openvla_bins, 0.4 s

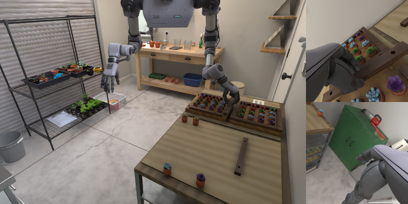R -231 -93 1066, 2 88 47, -21 46 -86, 96, tips 15 -12 123, 26 105 124, 5 106 125, -16 106 122, -40 102 103. L 484 5 1112, 8 90 43, -85 -17 50, 18, tips 15 -30 124, 22 -63 125, 5 -63 125, -12 -42 56, -28 -40 51. Base. Camera 622, -2 -89 -46

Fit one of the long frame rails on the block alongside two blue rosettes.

128 128 128 128 128 128 255 128 128 128 128 128 128 128 128 128 128 128 128 128 128 128 133 121 142 128 128 128 9 128 128 128 128 128 128 128 128 128 128 128 128 128 128 128 128 128 128
